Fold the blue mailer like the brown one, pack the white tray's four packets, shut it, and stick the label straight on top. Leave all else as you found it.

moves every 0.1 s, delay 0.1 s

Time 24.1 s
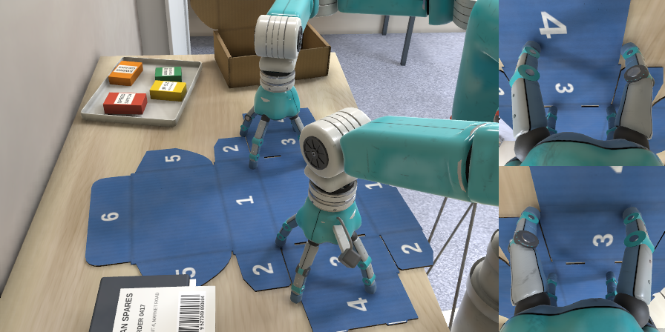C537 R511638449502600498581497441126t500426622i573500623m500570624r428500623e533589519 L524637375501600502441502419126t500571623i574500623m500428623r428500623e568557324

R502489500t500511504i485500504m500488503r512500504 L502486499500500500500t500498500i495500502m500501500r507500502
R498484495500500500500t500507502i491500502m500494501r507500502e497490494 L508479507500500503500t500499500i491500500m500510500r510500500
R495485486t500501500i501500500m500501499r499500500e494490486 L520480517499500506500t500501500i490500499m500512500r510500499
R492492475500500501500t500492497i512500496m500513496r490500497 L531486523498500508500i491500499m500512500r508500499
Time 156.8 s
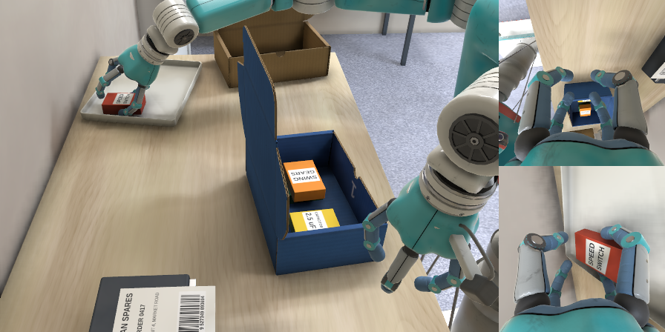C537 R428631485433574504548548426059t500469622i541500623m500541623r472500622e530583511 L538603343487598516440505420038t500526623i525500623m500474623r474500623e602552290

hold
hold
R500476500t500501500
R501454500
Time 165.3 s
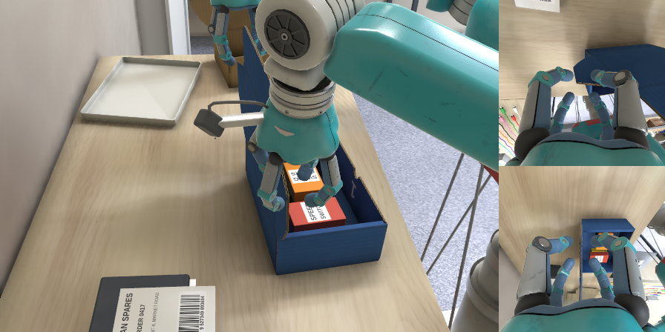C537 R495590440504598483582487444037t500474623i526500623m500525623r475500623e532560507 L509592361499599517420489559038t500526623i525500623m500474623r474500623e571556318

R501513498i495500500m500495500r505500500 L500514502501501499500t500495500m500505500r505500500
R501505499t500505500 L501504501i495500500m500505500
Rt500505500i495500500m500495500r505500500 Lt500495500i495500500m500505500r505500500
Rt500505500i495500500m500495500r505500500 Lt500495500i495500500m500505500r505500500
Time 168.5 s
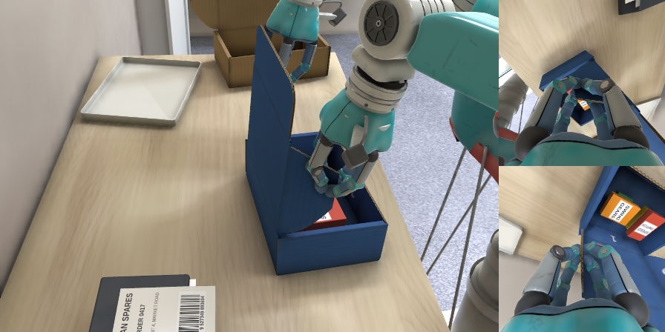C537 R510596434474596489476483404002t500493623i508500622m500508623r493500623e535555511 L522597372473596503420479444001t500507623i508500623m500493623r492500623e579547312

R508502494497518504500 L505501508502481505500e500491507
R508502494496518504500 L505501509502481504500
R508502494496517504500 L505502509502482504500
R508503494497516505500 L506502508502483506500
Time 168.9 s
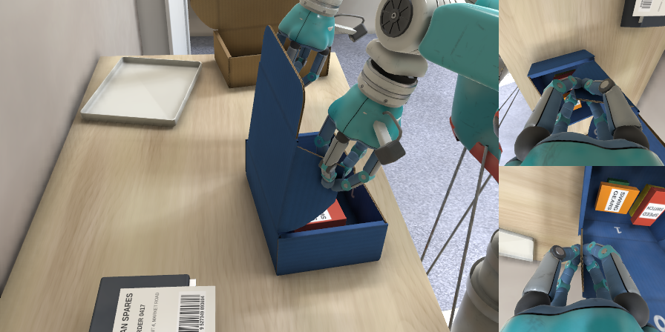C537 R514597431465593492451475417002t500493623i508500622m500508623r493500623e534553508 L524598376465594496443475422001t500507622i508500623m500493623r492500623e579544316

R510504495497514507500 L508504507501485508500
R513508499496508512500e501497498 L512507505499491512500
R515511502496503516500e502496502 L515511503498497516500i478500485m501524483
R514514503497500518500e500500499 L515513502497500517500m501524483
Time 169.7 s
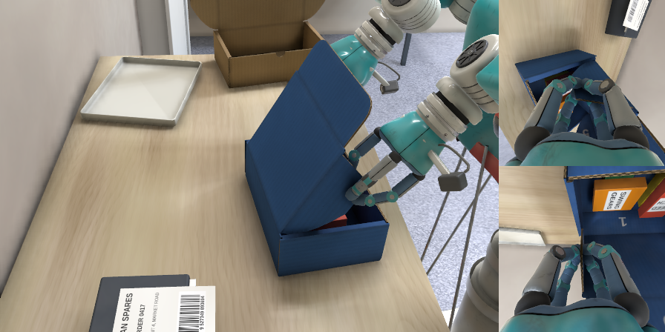C537 R523607432427568488464447423002t500493623i508500623m500508623r493500623e533554503 L533609378428568487466450421001t500507622i508500623m500493623r492500623e577543319

Ri479499486r522499484 Lm502524483e498499505
Rt500518488i479499485r522499483 L502499500m502524483
Ri479499485r522499483 Lt501484489m502524483
Ri479499486r522499484 L501499500t500487492i483500489m501519488r517500489
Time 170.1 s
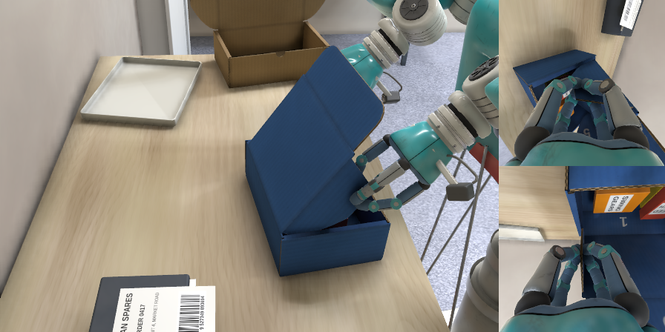C537 R523608432427567488464447423002t500493623i508500623m500508623r493500623e532555503 L534609378427567487467449421003t500508623i509500623m500492624r491500623e576543320

Ri479499486r522499484 Lt500496498i494500497m500507497r506500497
Ri479499486r522499484 Lt500501500i501500500m500499500r499500500
Ri479499486r522499484 Lt500502500i502500500m500498500r498500500
R501499500i479499486r522499484 Lt500503499i503500499m500497499r497500499
Ri479498486r523499483 Lt500504499i504500499m500496499r496500499
Ri479498486r523499483 Lt500512500i512500500m500488500r489500500
Ri479498486r523498483 Lt500509501i512500500m500488500r488500500
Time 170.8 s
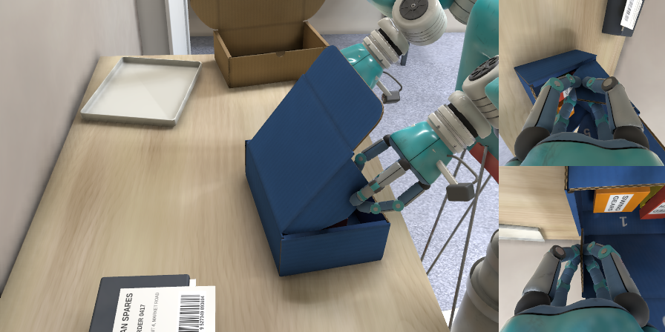C537 R523607432427567488464447423002t500493623i508500623m500508623r493500623e532555503 L534609378427568487467449420014t500514622i514500623m500487623r486500622e576543320

Ri479498486r523498483 Li508500501m500492501r492500501
Ri479498486r523498483 Li503500500m500497500r497500500
Ri479498486r523498483 L502497500501500499500t500501500
Ri479498486r523498483 L511489500505502495500r501500500
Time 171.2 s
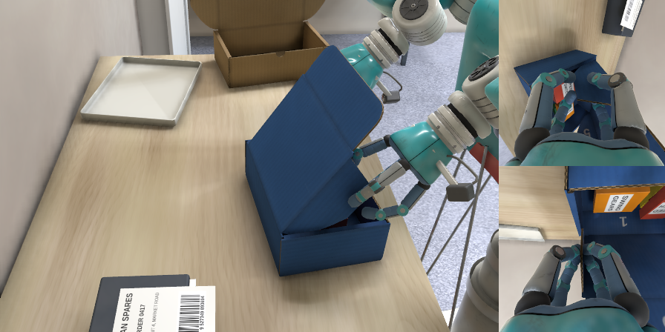C537 R523607432427567488464447423002t500493623i508500623m500508623r493500623e532555503 L534609378428568487467449420027t500520623i521500623m500479623r479500623e577543320

Ri479498486r523498483 L520481500509504489500
Ri479498486r523498483 L524478498511504486500
Ri479498486r523498483 L522479496510504486500
Ri479498486r523498483 L515483486505502484500
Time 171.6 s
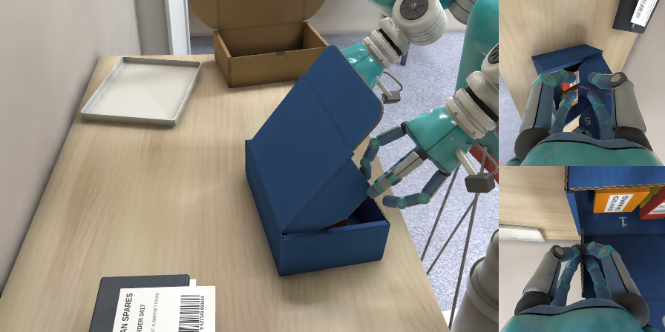C537 R523607432427567488464447423002t500493623i508500623m500508623r493500623e532555503 L542602378439580501456467417028t500521623i521500623m500479623r479500623e587540308

Ri479498486r523498483 L507487476501501482500
Ri479498486r523498483 L503488472499500483500
Ri479498486r523498483 L500487473499500484500t500505500i504500500m500495500r495500500
Ri479498486r523498483 L492481479500500486500t500513500i513500500m500487500r487500500
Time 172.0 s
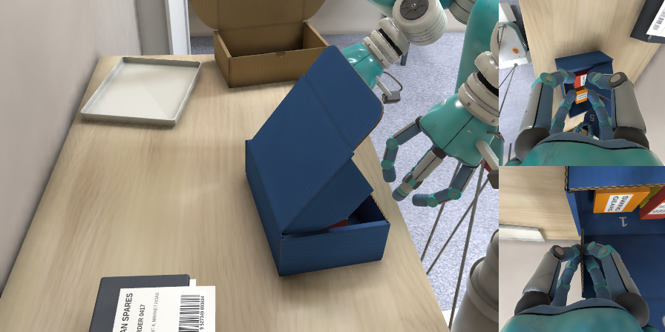C537 R523607432427567488464447423002t500493623i508500623m500508623r493500623e532555503 L546597368461592503448481416028t500521623i521500623m500479623r479500623e596540300

Ri480498486r523498483 L483473485501500488500t500521500i521500500m500479500r479500500
Ri480498486r523498483 L475466492502501491500t500525500i526500500m500474500r474500500e493493510
Ri480498486r523498483 L470462499503501494500t500527500i528500500m500472500r472500500
Ri480498486r523498483 L469465507503500496500t500526500i529500500m500471500r471500500
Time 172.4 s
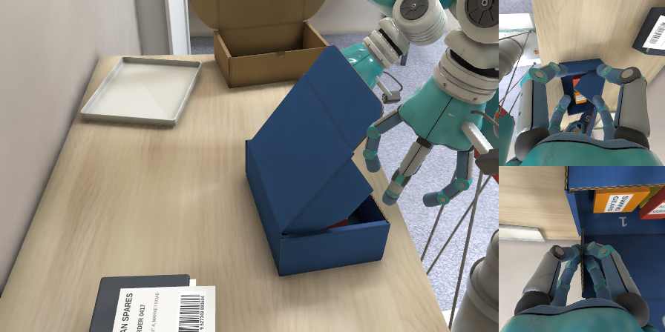C537 R523607432427567488464447423002t500493623i508500622m500508623r493500623e532555503 L538585363477597507445493417074t500545623i543500623m500457623r457500624e593538304

Ri480498486r523498483 L471473515502500496500t500527498i529500498m500471498r471500498
Ri480498486r523498483 L475483527500500495500t500518498i521500497m500479497r479500497
Ri480498486r523498483 L478491539498500495500t500510498
Ri480498486r523498483 L480497546496500495500t500505498
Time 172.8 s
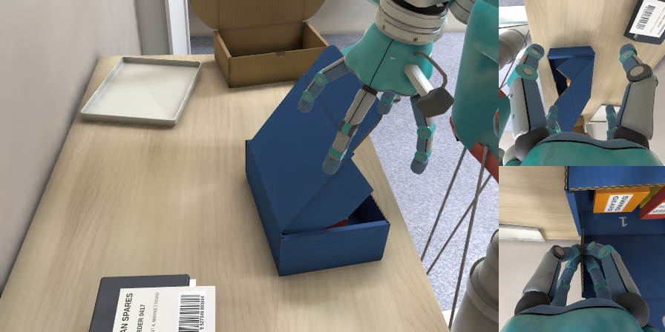C537 R523607432427567488464447423002t500493623i508500622m500508623r493500623e532555503 L524575374486599508445499417126t500575622i575500622m500425622r425500622e581536319

Ri480498486r523498483 L481499548496500495500
Ri480498486r523498483 L481500549496500495500t500501500
Ri480498487r523498483 L482501547497500495500
Ri480498487r523498483 L488503541497499496500t500499500
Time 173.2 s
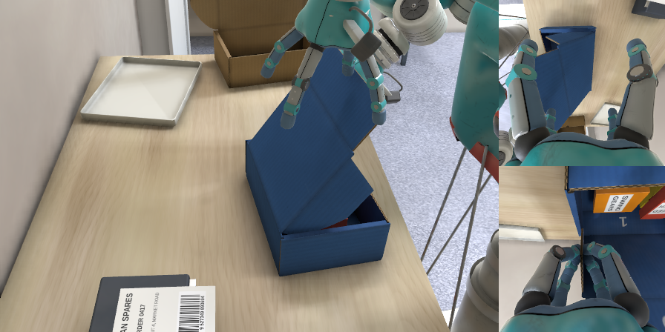C537 R523607432427567488464447423002t500493623i508500622m500508623r493500623e532555503 L516575395494600502444499417126t500577621i577500621m500423621r424500621e571538346

Rt500514491i484498490m500481488r518498488 L496505532498499497500
Rt500505498i494499498m500493497r506499497 L507508520499500499500
Rt500499500i501500500m500501500r499500500 L514510509
Rt500498500i502500500m500502500r498500500 L511506502
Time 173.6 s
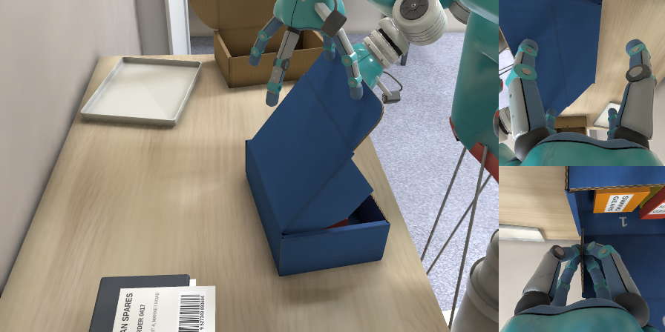C537 R524607432427568488464447423004t500492624i508500623m500509624r492500623e532555503 L517578405497600500445498417126t500577621i577500621m500424621r424500621e569539354

R499499500499500501500t500497499i503500499m500503499r497500499
Rt500497499i504500499m500504499r496500499
R501498500t500489499i512500500m500512500r488500500 L502499500
Rt500488499i509500500m500512499
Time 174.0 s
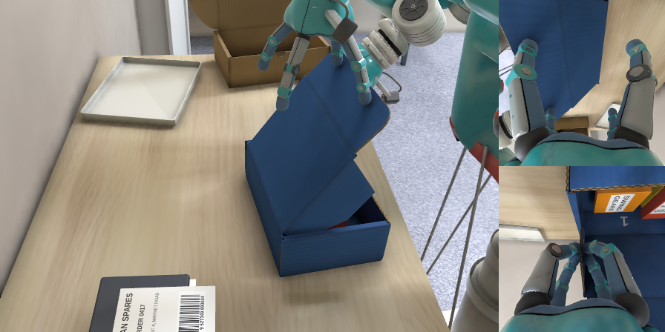C537 R523608432427567487464446424011t500488623i512500622m500512623r489500622e532555503 L519579405497600500445498417126t500577621i577500621m500424621r424500621e569539353

Rt500490499m500508500r492500500
Rt500497500m500503500r497500500 Lm500499499
R502497501500499498500t500501501i502500501m500500501
R509490504498497493500i501500501
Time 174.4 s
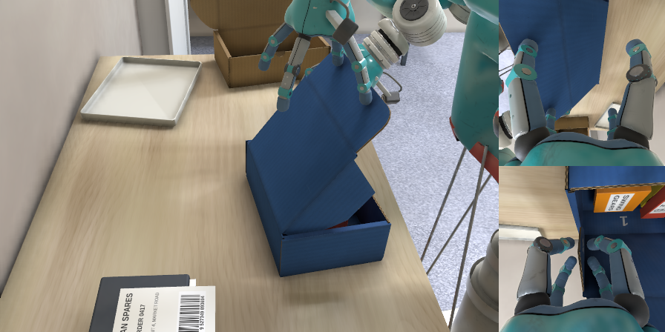C537 R523608432427567487464446424031t500477623i520500622m500522623r480500623e533555503 L519580405497600500445498417126t500577621i577500621m500424621r424500621e569539353

R515483507496494488500
R518480509495492485500t500501500
R516481510496493484500
R508484515500495485500 Lm500499500
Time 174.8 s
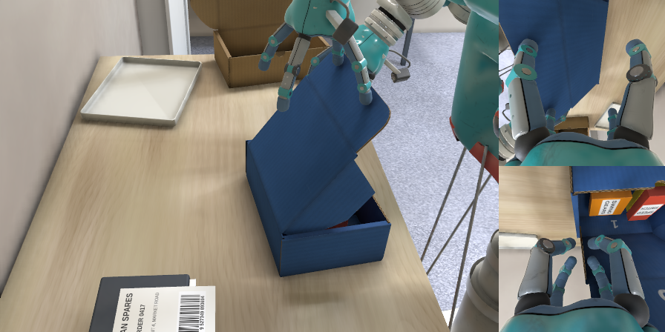C537 R530601435442578477461449423029t500479623i521500623m500521623r480500623e538551517 L519579405497600500445498417126t500577621i577500621m500424621r424500621e569539353

R501488521504497485500
R496490525506499484500
R491491526508499485500t500505500i494500500m500495500r504500501
R487493521508496487500
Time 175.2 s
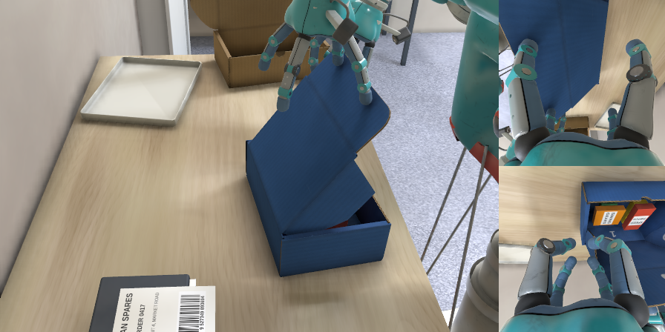C537 R529596446466592482453466418027t500480623i520500624m500520623r480500623e544551528 L519579405497600500445498417126t500577621i577500621m500424621r424500621e569539353

R483495514506493490500t500505500i494500500m500494500r504500500
R477498506505489493500t500506500i494500500m500494500r506500500
R473500499504486495500t500505500i494500500m500494500r506500500
R471500495502484497500t500505500i494500500m500494500r506500500
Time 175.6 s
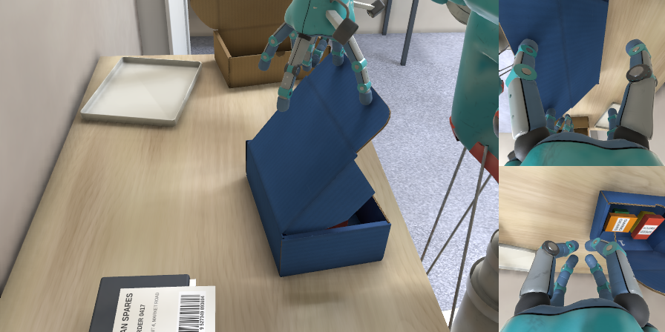C537 R520596449480597485463478410013t500487623i513500624m500514624r486500624e543554528 L519579405497600500445498417126t500577621i577500621m500424621r424500621e569539353

R470500493501482498500t500506499i493500499m500494499r506500499
R469500492501482498500i493500499m500494499r506500499e489506484
R469501492501482497500t500505500i494500500m500494500r506500500e489505482
R469500492501482497500t500505500i495500499m500495500r505500500
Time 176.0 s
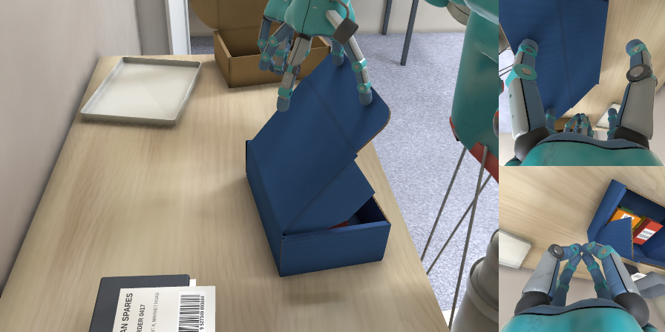C537 R508596446487598482485480403004t500492623i508500624m500509623r491500623e538557522 L519579405497600500445498417126t500577621i577500621m500423621r424500621e569539353

R470500492501483498500t500505500i495500499m500494500r506500500
R473501489502484498500t500505497i491500495m500492496r507500496
R477503486502486499500t500506496i490500495m500490495r509500495
R481506482503488499500
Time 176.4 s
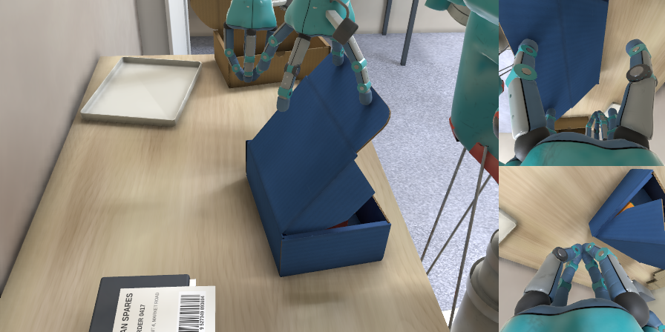C537 R495597441496598482508483402000t500493624i507500625m500507625r493500625e533560510 L519579405497600500445498417126t500577621i577500621m500423621r424500621e569539353

R486509477504490499500t500507497r509500496
R493512468505493499500
R500516461506496500500
R504519457506499501500t500506497e497504454
